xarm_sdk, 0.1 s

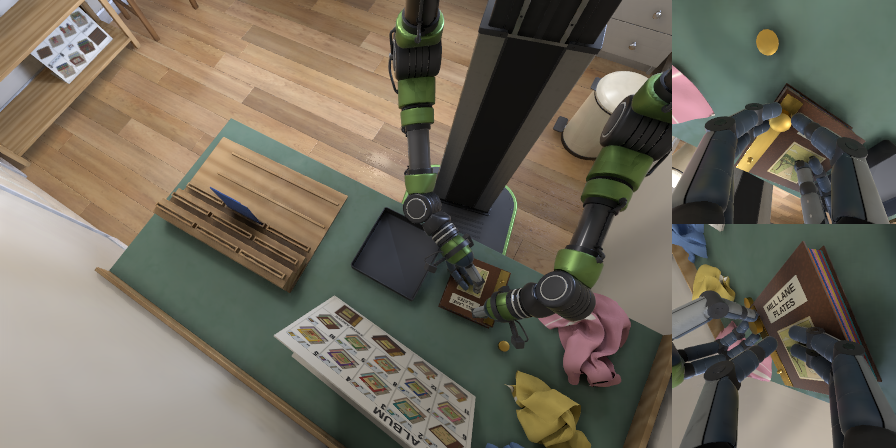R 423 49 59, 39 58 -71, -39 -59 -70, 13, tips 0 -16 146, 12 14 146, -12 14 147. L 474 113 55, 0 0 -100, 41 -91 0, 16, tips 0 17 144, 12 -11 144, -12 -23 148. Base. Camera 677 -95 1011, -29 -23 -93, -36 92 -12
right.set_servo_cartesian([423.5, 49.1, 58.9, -135.4, -0.2, -33.9])
right.set_gripper_position(86)
right.move_thumb(0.0, -16.0, 145.9)
right.move_index(11.5, 13.7, 146.0)
right.move_middle(-11.5, 14.0, 146.7)
left.set_servo_cartesian([474.1, 113.2, 55.1, -179.9, -0.3, 24.2])
left.set_gripper_position(111)
left.move_thumb(0.0, 16.6, 144.4)
left.move_index(11.5, -11.0, 144.3)
left.move_middle(-11.5, -22.9, 147.6)
base.move(0.0, 0.0, 0.0)

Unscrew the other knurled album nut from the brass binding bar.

right.set_servo_cartesian([420.1, 47.6, 44.6, -134.8, 0.0, -34.0])
right.set_gripper_position(220)
right.move_index(11.5, 32.7, 150.0)
right.move_middle(-11.5, 35.3, 150.0)
left.set_servo_cartesian([471.5, 112.2, 53.8, -179.9, 0.1, 24.2])
left.set_gripper_position(236)
left.move_thumb(0.0, 29.6, 144.4)
left.move_index(11.5, -28.0, 145.3)
left.move_middle(-11.5, -32.9, 146.6)
base.move(-0.2, -0.1, 0.0)
